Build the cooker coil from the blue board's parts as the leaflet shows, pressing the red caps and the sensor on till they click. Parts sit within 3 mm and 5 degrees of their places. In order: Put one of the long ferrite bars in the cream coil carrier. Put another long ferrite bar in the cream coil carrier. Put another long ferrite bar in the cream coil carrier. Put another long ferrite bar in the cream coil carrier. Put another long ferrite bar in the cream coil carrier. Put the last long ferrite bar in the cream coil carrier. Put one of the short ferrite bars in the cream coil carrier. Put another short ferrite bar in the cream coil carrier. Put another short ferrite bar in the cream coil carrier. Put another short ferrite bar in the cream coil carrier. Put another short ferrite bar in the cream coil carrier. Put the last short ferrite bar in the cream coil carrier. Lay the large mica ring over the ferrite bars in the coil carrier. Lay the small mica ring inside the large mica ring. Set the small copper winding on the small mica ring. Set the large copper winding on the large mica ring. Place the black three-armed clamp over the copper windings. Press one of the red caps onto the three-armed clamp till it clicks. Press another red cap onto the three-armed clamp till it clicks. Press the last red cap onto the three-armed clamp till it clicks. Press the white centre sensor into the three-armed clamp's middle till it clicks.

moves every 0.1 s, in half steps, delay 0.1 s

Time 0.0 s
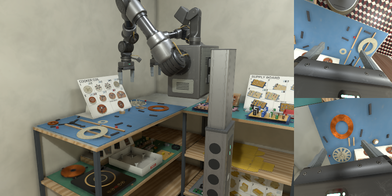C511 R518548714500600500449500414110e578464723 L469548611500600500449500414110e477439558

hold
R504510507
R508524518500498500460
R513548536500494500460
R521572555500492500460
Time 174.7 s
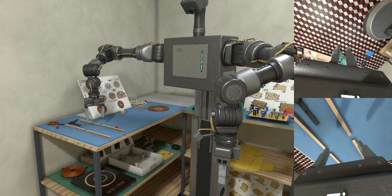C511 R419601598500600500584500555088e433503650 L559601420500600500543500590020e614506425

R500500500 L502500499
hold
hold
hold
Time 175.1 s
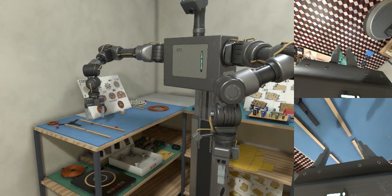C511 R419601599500600500584500555088e433503650 L559601420500600500543500590020e613506425

R481500506503494501500
R457500513504486503500
R423500522508472507500
R397500530512462509500
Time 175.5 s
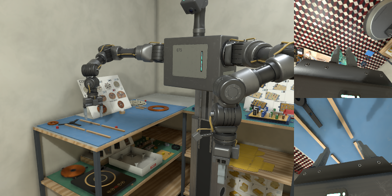C511 R414601600499600502580500560088e432503649 L559601420500600500543500590020e613506425

R380500535515452515500
R372498537514446517500
R367498537512442521500
R367498537510440522500
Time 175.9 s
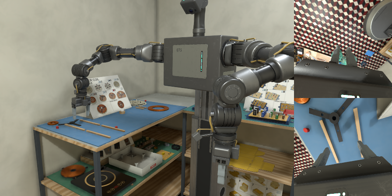C511 R389601607487599509555500584088e430503643 L559601420500600500543500590020e613506425

R368498535509440525500e496520489
R369498532508444523500
R375504531504452520500
R388510526501460518500
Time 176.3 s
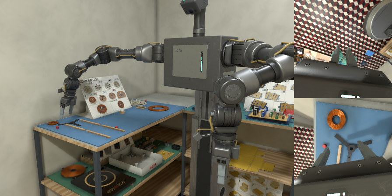C511 R365601614472596506521500598088e429505640 L559601420500600500543500590020e613506425

R420522517501474513500
R454530507
R478528501500496504500
R491516500
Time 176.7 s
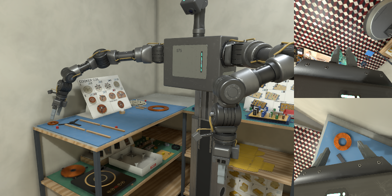C511 R348605617463593501502500600088e428512632 L559601420500600500543500590020e613506425

hold
R500500500
hold
hold
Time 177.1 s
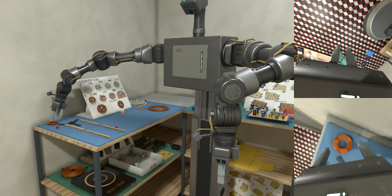C511 R347607618462593500501500600088e427514631 L559601420500600500543500590020e613506425

R492514498
R482524496
R485528497
R493524499
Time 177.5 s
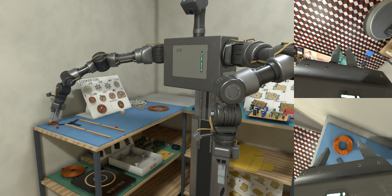C511 R346609617462593500501500600088e427517627 L559601420500600500543500590020e613506425

R501520502
R503514501500500500500
R500508500
R500506500500500500471
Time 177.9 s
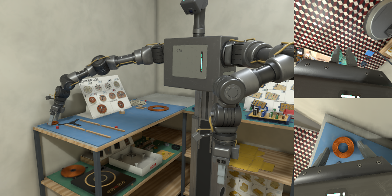C511 R345614617462593500501500600088e428521624 L559601420500600500543500590020e613506425

hold
hold
hold
hold
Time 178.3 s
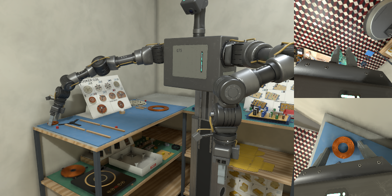C511 R345614617462593500501500600082e428522623 L559601420500600500543500590020e613506425

hold
hold
hold
R500498500
R507480501
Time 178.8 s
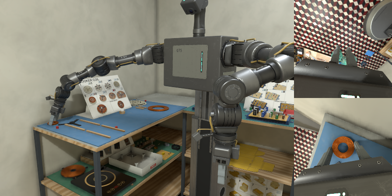C511 R345614617462593500501500600068e428522623 L559601420500600500543500590020e613506425

R520458498
R549436489499498494500
R580426476499494487500
R607436458501490481500
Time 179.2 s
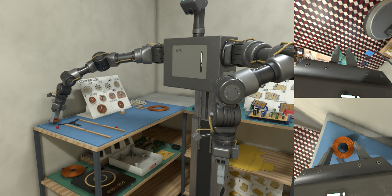C511 R351605616465594500501500600068e428509636 L558601420500600500543500590020e613506425

R622458448501488477500
R628472442502488474500e508464530
R628478442502488474500e506472510
R630478441503488473500
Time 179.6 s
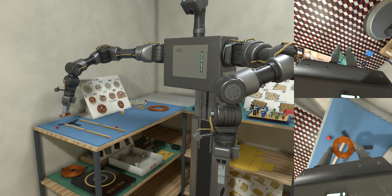C511 R373597607477597499494500600068e430503644 L559601420500600500543500590020e613506425

R631478443503488473500
R621476446503488477500
R607480454503490480500
R579486465501494486500
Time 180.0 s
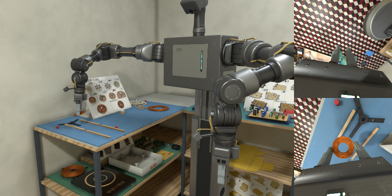C511 R401592594494600500484499599068e430499643 L559601420500600500543500590020e613506425

R554492477501496490500
R528496489
hold
hold
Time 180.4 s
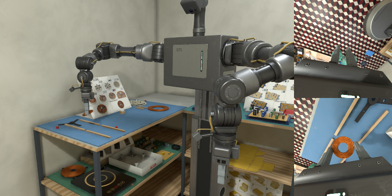C511 R410590590500600500481500598068e430499642 L559601420500600500543500590020e613506425

hold
B500500498
B500500492
B500500482
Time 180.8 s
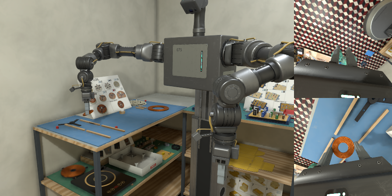C511 R410590590500600500482500598068e430499642 L558601420500600500543500590020e613506425

B500500472
L497498502 B500500463
R499500503 B500500455
R499500503 B500500447
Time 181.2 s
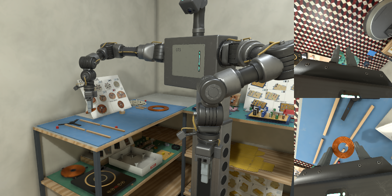C511 R413590609500600500493500600068e438499659 L540601423500600500553500585020e595506422

L498500501 B500500440
R501498502 B500500434
R502500503 B500500429
B500500425
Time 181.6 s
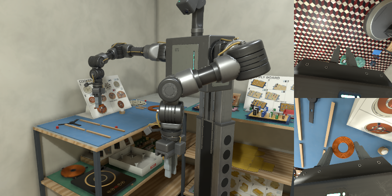C511 R422590641500600500512500599068e456499685 L511601434500600500568500573020e564506422

B500500422
R501498502500502500500 B500500420
B500500419
B500500418
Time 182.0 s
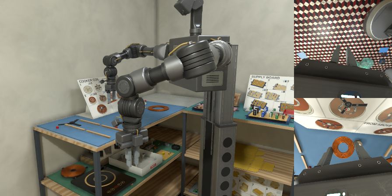C511 R438590672500600500533500594068e477499705 L482601451500600500582500557020e537506427

B500500420
B500500423
B500500425
R501498497 B500500429
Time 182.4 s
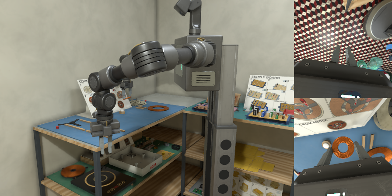C511 R468590706500600500557500582068e519499729 L451601481500600500594500533020e494506446

B500500436
B500500442
R499498498 B500500449
B500500457
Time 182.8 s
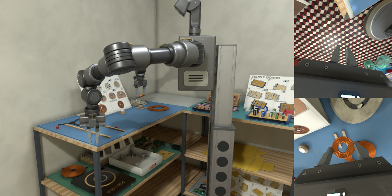C511 R490590722500600500570500572068e541499736 L437601503500600500598500518020e476506459

L501500497 B500500465
R499500498500498500500 B500500474
L501500497 B500500484
R498498497 L503500496 B500500493
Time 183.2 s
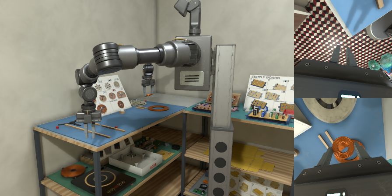C511 R504590730500600500576500565068e558499739 L431601517500600500600500508020e463506471

hold
hold
hold
hold
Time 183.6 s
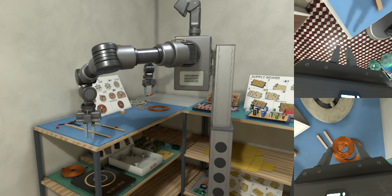C511 R505590730500600500576500565068e560499739 L431601517500600500600500507020e462506472

R487504514504498503500
R471508530506496506500
R447512553514490513500
R427516570520486519500
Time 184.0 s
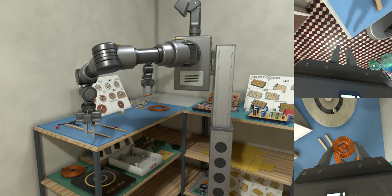C511 R499592736496600504574500567068e557499739 L431601517500600500600500507020e462506472

R413520583523482524500
R411522586525482528500
R416524583524484526500
R426526573520486523500e473520492
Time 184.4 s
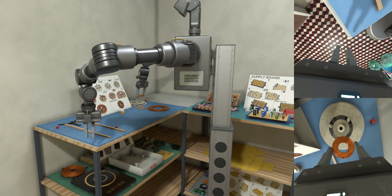C511 R483596751480597517566500575068e553502738 L431601517500600500600500507020e462506472

R449532549513490516500
R474534524
R490528508
R498516501501500502500
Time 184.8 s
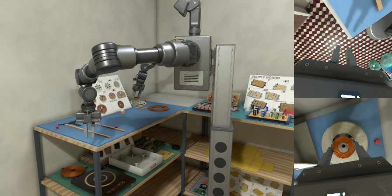C511 R474603760471593523562500579068e547507736 L431601517500600500600500507020e462506472

R500508500
hold
hold
hold
R500508500491498489500
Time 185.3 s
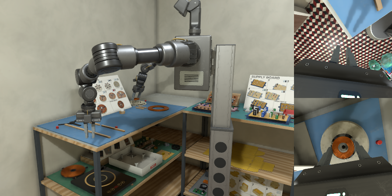C511 R474604760471593523562500579068e547508735 L431601517500600500600500507020e462506472

R500516500484498479500
R497520499483500477500
R497518499488502482500
R498512501
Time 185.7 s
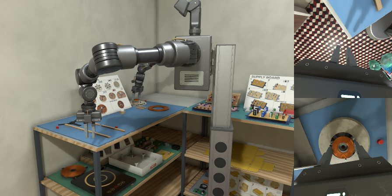C511 R474607760482597513561500579068e536510730 L431601517500600500600500507020e462506472

R503508501498500497500
R505504497501500502500
R507502496503500505500
R505502497510500513500
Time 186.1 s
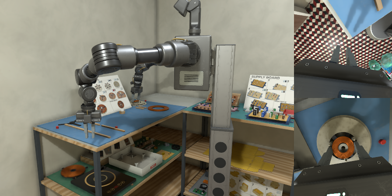C511 R474609759484598512562500579068e536511730 L431601517500600500600500507020e462506472

R503504498516498521500
R502504499516500521500
R500504500511500515500
R500504500504500507500
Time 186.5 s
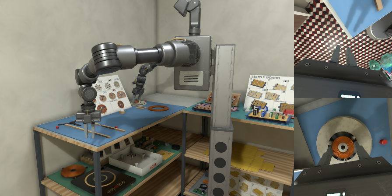C511 R475610759473594521561500579068e544511734 L431601517500600500600500507020e462506472

R498504501502500503500
R499502498
hold
hold
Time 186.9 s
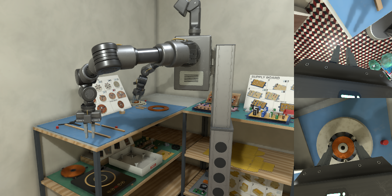C511 R474611759470593523561500579068e546512735 L431601517500600500600500507020e462506472

hold
hold
R498502501500500500510
R500502500500500500505
hold
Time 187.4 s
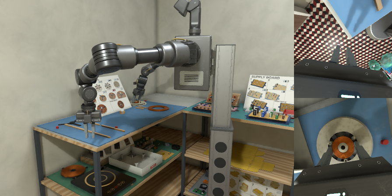C511 R475611759470593523561500579068e546512735 L431601517500600500600500507020e462506472

R500500500
R500490500
R500470500
R511456483498504497485
